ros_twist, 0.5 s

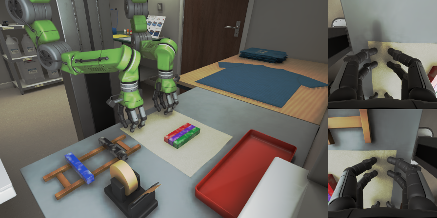R 336 -91 15, 1 0 -100, -100 -1 -1, 22, tips 18 -19 146, 18 19 146, -18 19 146, -18 -20 146. L 335 91 15, 1 0 -100, 100 1 1, 22, tips 18 19 147, 18 -19 146, -18 -19 146, -18 19 146. Base. Camera 849 -459 425, -60 64 -48, 72 69 1

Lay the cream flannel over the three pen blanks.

right_twist: {linear: {x: 0.017, y: 0.000, z: 0.001}, angular: {x: 0.00, y: 0.00, z: 0.00}}
right_gripper: {position: 0.007}
right_thumb: {thumb_x: 0.000, thumb_y: 0.012, thumb_z: 0.000}
right_index: {index_x: 0.000, index_y: -0.012, index_z: 0.000}
right_middle: {middle_x: 0.000, middle_y: -0.012, middle_z: -0.002}
right_ring: {ring_x: 0.000, ring_y: 0.014, ring_z: 0.002}
left_twist: {linear: {x: 0.016, y: 0.001, z: 0.001}, angular: {x: 0.00, y: 0.00, z: 0.00}}
left_gripper: {position: 0.006}
left_thumb: {thumb_x: 0.000, thumb_y: -0.012, thumb_z: 0.000}
left_index: {index_x: 0.000, index_y: 0.014, index_z: -0.002}
left_middle: {middle_x: 0.000, middle_y: 0.014, middle_z: -0.002}
left_ring: {ring_x: 0.000, ring_y: -0.014, ring_z: -0.002}
cmd_vel: {linear: {x: 0.000, y: 0.000}, angular: {z: 0.000}}
